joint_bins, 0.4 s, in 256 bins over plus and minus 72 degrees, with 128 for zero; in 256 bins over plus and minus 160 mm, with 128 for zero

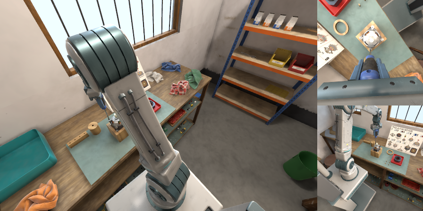R joints -16 20 -15 102 5 59 -64, 540 27 294, 0 -1 -100, -89 46 -1, 31. Torso joints 589. Base. Camera -15 100 781, 53 -43 -73, -63 -77 0

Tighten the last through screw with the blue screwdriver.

115 130 111 127 136 131 203 49 128 128 128 128
